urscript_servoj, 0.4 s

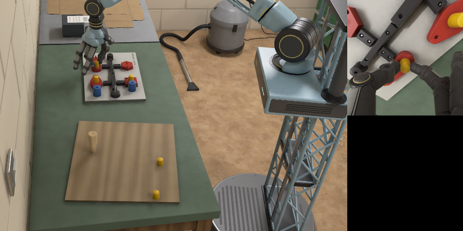R joints 28 62 17 69 -19 51 -59, 857 -272 921, 1 0 -100, 62 78 0, 16, tips 0 -21 176, 30 101 175, 0 19 178, -30 95 176. Torso joints 619. Base. Camera 540 1535 2031, -3 -79 -61, -100 -3 9
servoj([0.4894, 1.0896, 0.2968, 1.1996, -0.3383, 0.8900, -1.0350])
rq_move(228)
set_thumb([0.000, -0.021, 0.176])
set_index([0.030, 0.101, 0.175])
set_middle([0.000, 0.019, 0.178])
set_ring([-0.030, 0.095, 0.176])
set_torso([0.619])
set_base([0.000, 0.000, 0.0000])

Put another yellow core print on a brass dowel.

servoj([0.4885, 1.0906, 0.2955, 1.1999, -0.3392, 0.8892, -1.0341])
rq_move(223)
set_thumb([0.000, -0.022, 0.176])
set_index([0.030, 0.103, 0.174])
set_middle([0.000, 0.021, 0.177])
set_ring([-0.030, 0.097, 0.175])
set_base([0.000, 0.000, 0.0004])
